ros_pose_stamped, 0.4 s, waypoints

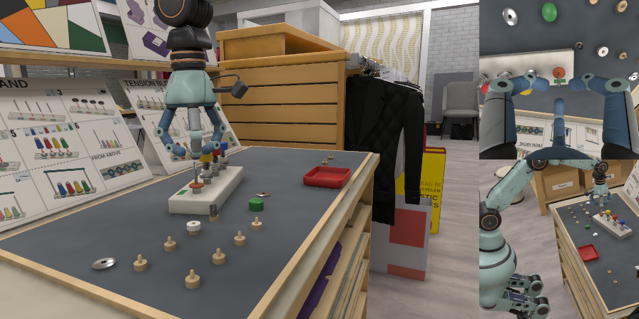R 578 50 108, 0 0 -100, 31 95 1, 34, tips 0 -25 132, 21 12 133, -22 12 133. Base. Camera 228 502 221, 48 -85 -21, -87 -49 -4
pose: {position: {x: 0.5781, y: 0.0499, z: 0.1078}, orientation: {x: 0.158, y: 0.987, z: 0.003, w: 0.001}}
gripper: {position: 0.0336}
thumb: {thumb_x: 0.0000, thumb_y: -0.0250, thumb_z: 0.1323}
index: {index_x: 0.0215, index_y: 0.0120, index_z: 0.1326}
middle: {middle_x: -0.0216, middle_y: 0.0123, middle_z: 0.1326}
base: {forward: 0.0000, left: 0.0000, turn_left: 0.000}

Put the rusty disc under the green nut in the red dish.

pose: {position: {x: 0.5780, y: 0.0492, z: 0.0667}, orientation: {x: 0.158, y: 0.987, z: 0.003, w: 0.001}}
gripper: {position: 0.0312}
thumb: {thumb_x: 0.0000, thumb_y: -0.0220, thumb_z: 0.1323}
index: {index_x: 0.0190, index_y: 0.0110, index_z: 0.1326}
middle: {middle_x: -0.0196, middle_y: 0.0113, middle_z: 0.1326}
base: {forward: -0.0002, left: 0.0001, turn_left: 0.000}
